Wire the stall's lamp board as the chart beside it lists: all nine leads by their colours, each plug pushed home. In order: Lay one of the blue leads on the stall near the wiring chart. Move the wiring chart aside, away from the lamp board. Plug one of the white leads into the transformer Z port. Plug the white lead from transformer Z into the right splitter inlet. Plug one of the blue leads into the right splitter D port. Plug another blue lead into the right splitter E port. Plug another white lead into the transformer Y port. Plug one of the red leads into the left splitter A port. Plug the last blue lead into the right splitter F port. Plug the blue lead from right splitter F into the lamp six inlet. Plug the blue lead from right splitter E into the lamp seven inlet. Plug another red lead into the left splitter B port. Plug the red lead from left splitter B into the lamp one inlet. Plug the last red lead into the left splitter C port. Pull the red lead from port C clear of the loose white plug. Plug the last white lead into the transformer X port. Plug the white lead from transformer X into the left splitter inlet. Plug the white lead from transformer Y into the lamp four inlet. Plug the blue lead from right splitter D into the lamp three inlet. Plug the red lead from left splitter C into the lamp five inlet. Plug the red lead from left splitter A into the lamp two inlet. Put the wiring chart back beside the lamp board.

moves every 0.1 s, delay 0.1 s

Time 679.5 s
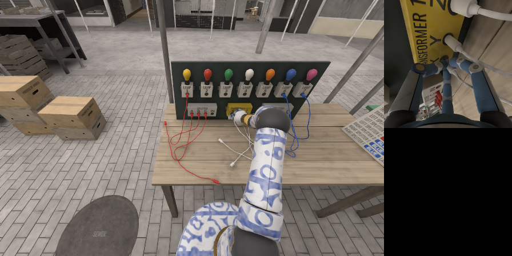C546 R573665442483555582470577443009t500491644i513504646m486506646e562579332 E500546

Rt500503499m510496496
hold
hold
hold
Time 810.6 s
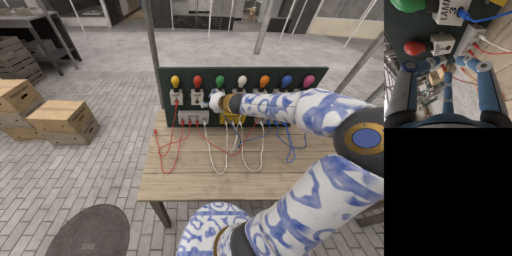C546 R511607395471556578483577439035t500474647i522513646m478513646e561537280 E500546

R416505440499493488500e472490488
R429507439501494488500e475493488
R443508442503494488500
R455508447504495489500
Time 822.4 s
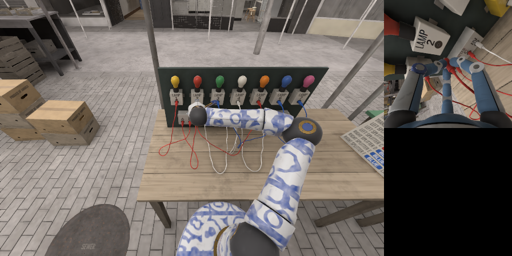C546 R508625410500553585500585447011t500489646i514505646m486505646e582582324 E500546

R500500501
R500500500501500500500
hold
hold
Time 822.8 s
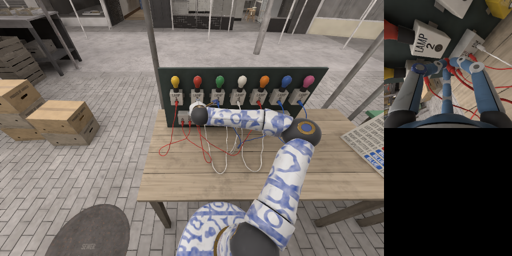C546 R508626410500552585500585448011t500489646i514505646m486505646e582582324 E500546

hold
hold
hold
hold
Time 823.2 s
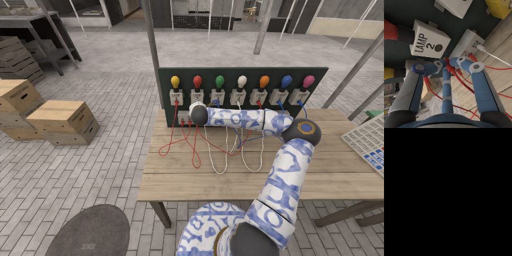C546 R508626410500552585500585448011t500489646i514505646m486505646e582582324 E500546

hold
Rm506498497
hold
hold
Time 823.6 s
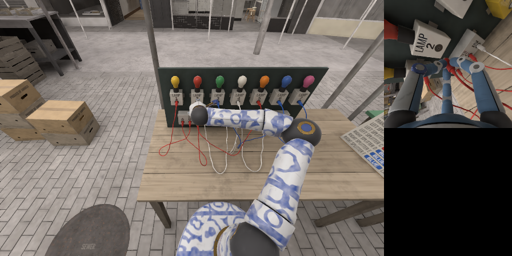C546 R508626410500552585500585448011t500489646i514505646m486505646e582582324 E500546

hold
hold
hold
hold
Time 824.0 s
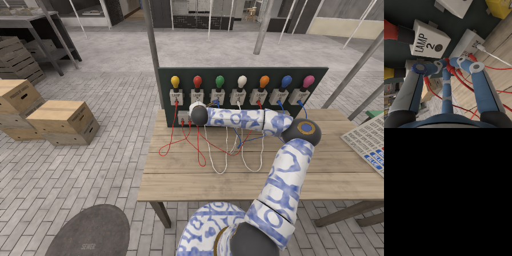C546 R508626410500552585500585448011t500489646i514505646m486505646e582582324 E500546

hold
hold
R500500507501500500500t500502499i491497495m508497496
R501500514t500504498i489496494m510495495
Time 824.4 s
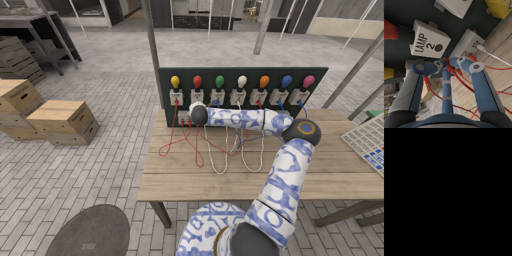C546 R508626412500551586500586449010t500489646i513504646m486505646e582582324 E500546

R501500518502500500500i489495494
R502500517
R501500510502500500500m511496495
hold
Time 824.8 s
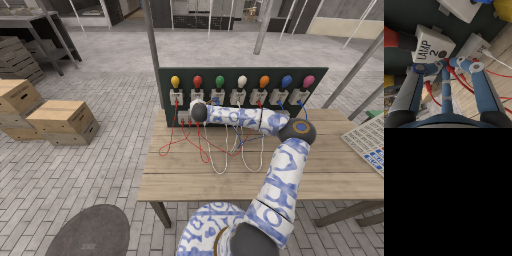C546 R509626418500549587500587451010t500489646i513504645m486504645e580584326 E500546

hold
hold
hold
hold
hold
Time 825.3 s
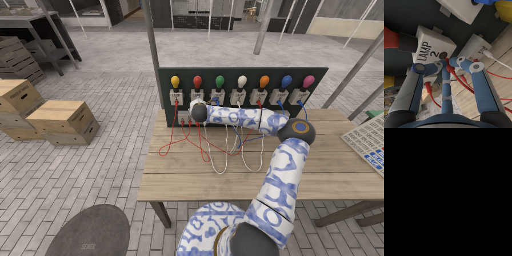C546 R509626418500549587500587451010t500489646i513504645m486504645e580584326 E500546

hold
hold
R500500503501501500500
R500500506
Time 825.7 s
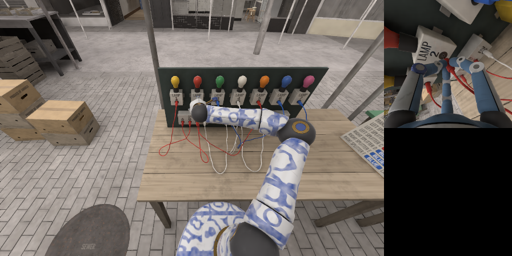C546 R509626418500549587500587451010t500489646i513504645m486504645e580584326 E500546

R500501507501500500500
R500500506
R500499504
R500499503t500503499i489495494m511497495
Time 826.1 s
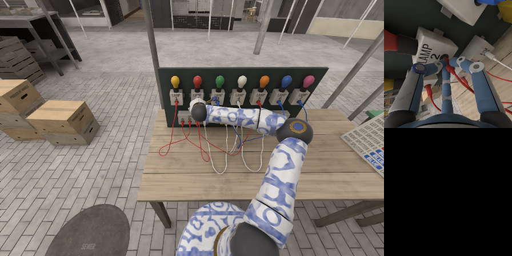C546 R509626420500548588500588452009t500490645i513504645m486504645e579585327 E500546

hold
R500500502
R500500502
hold
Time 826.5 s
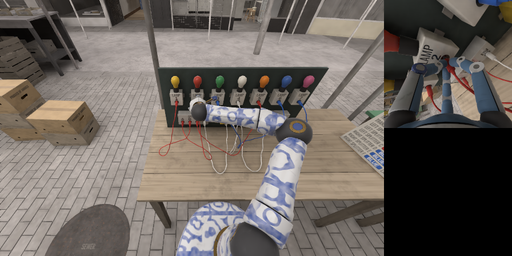C546 R509626421500548588500588452009t500490646i513504645m487504645e579585327 E500546

hold
hold
hold
hold
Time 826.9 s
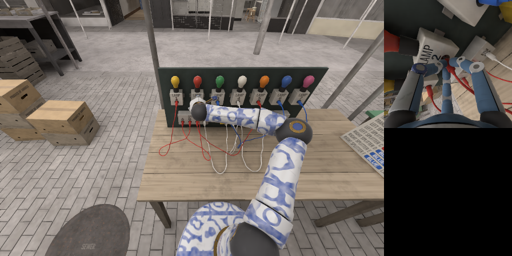C546 R509626421500548588500588452009t500490646i513504645m487504645e579585327 E500546

hold
Rt500503498i486494492m513495493
R500499503500499500500t500504498
hold
R501499504
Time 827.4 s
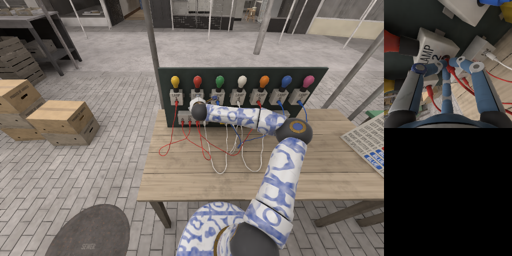C546 R508625421500548588500588452009t500490645i513503645m487504645e579585327 E500546

R501500505
R500500505
Rt500503499
hold
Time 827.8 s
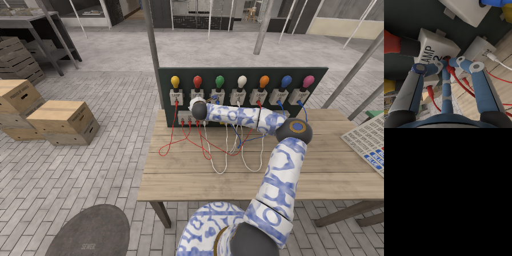C546 R508625422500548588500588452008t500491645i513503645m487504645e579585328 E500546

R501501504
hold
Rt500502499i490496495m510497496
R500501502t500501500i496499499m503499499
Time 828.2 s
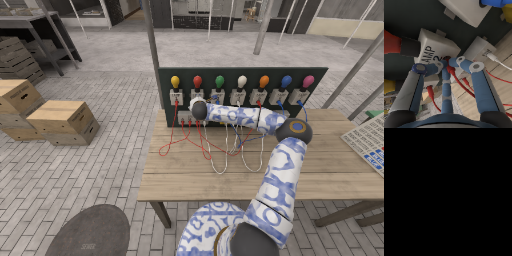C546 R509625422499548588500588452008t500491645i513503645m487504645e579585328 E500546

R500501500t500499500i501500500m499500500
Rt500498500i501501500m499501500
Rt500497500i501501500m499501500
Rt500497500i502501500m498501500
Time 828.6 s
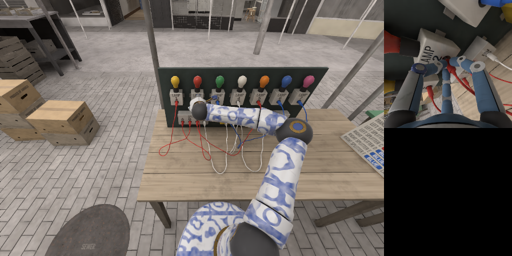C546 R509626421500548588500588452012t500489645i515504645m485505645e579585327 E500546

R500500500501500500500t500492500i505503500m495503500
R500503499505500500500t500488501i507507501m493506501
R501506498508501500500i505506501m495506501
R500508497510501500500t500494501i503505501m497505501
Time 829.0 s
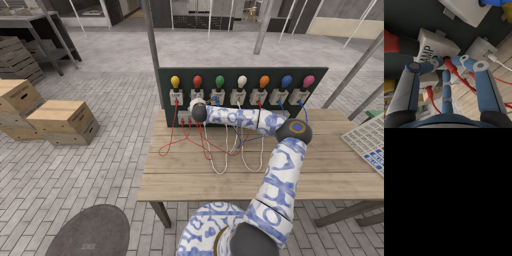C546 R509627421500543590500590457029t500478646i520510646m479509646e580586327 E500546

R499507497510500500500
R499504498507500500500t500499500
R500501499
Ri500501500
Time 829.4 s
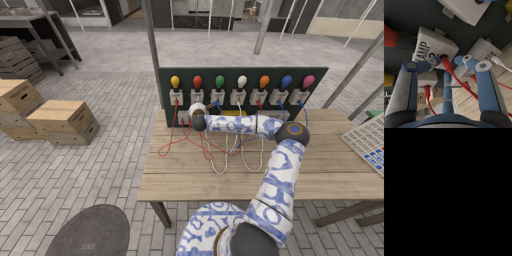C546 R508628420500534594500594466033t500475647i521512646m479512646e581590328 E500546

hold
hold
R500500499501499500500
R501501499502499500500t500503500i498499500m502499500
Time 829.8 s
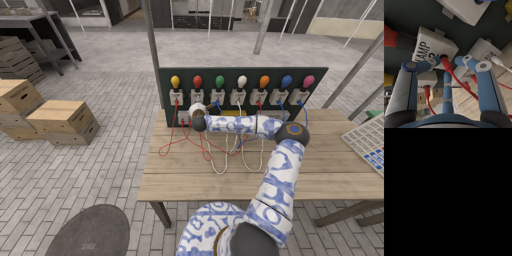C546 R508628420499533594500594467033t500475646i521512646m479512646e581590328 E500546

Rt500505500i496498500m504498500
hold
Rt500505500i496498500m504498500
Rt500505500i496498500m504498500
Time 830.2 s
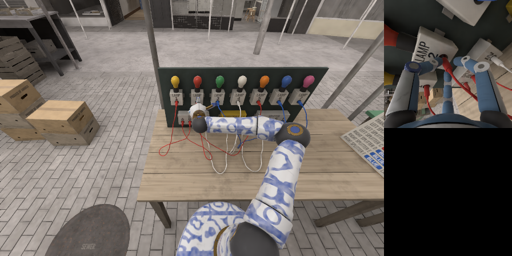C546 R509629420499532595500595468024t500481646i518510646m482510646e581590328 E500546

Rt500505500i496498500m504498500
Rt500499500i496497500m504498500
Rt500499500i496497500m504498500
Ri496497500m504498500
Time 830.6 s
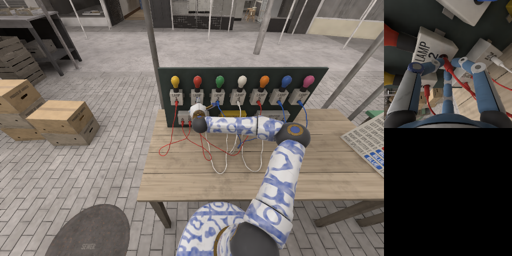C546 R509628420499532595500595468016t500482647i513507647m487508647e581590328 E500546

Rt500501500i499500500m501500500
Rt500511495i487493492m513493492
Rt500521489i475486482m525486482
R500500500499500500500t500527483i468482472m532482472
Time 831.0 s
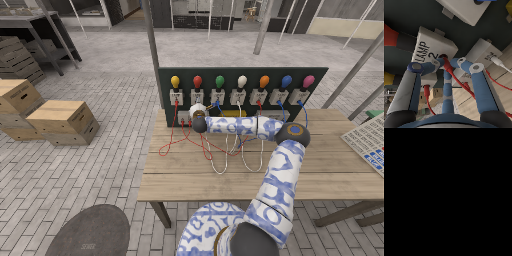C546 R509628420499532595500595468011t500485646i511506646m488506646e581590328 E500546

R500498501495500500500i469483474m531482474
R500497502491500500500m531483474
R499498505492500500500e496495500
R499499509t500524485
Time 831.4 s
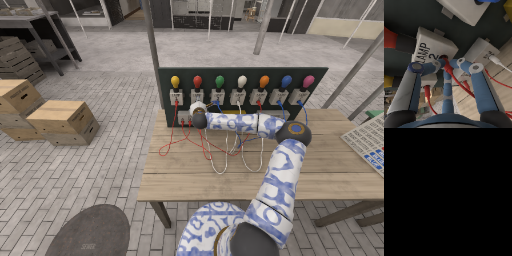C546 R509627421499541591500591459010t500486645i511506645m489507645e580588328 E500546

R500501513
R500501514
R500501513499500500500
R500501509
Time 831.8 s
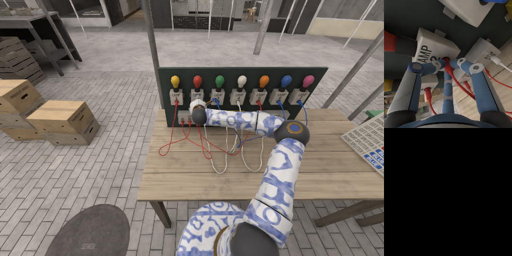C545 R508627424499541591500591459010t500487644i510507645m489508645e579588329 E500546

R500502504
R500502499501500500500
R500502499
hold
